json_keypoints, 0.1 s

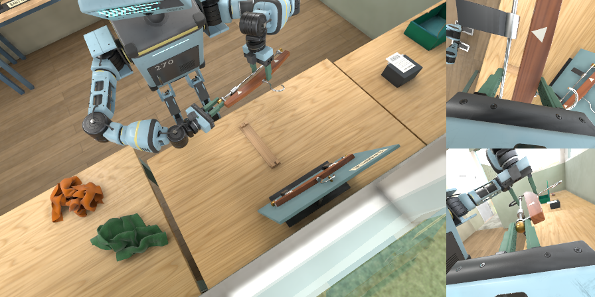R 485 57 282, -27 96 0, 96 27 -5, 18. L 458 266 292, 20 5 -98, 94 27 21, 68. Base. Camera 1051 -110 1074, -43 10 -90, 46 88 -12
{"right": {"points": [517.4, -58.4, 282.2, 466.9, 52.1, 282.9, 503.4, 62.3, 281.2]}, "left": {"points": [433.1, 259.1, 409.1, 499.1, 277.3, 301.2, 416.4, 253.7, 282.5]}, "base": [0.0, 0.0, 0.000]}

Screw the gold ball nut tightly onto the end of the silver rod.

{"right": {"points": [517.4, -58.8, 281.7, 476.4, 54.4, 286.0, 493.6, 59.1, 276.2]}, "left": {"points": [432.4, 260.2, 411.4, 479.9, 272.1, 299.2, 434.6, 259.2, 289.0]}, "base": [-0.1, 0.1, 0.000]}
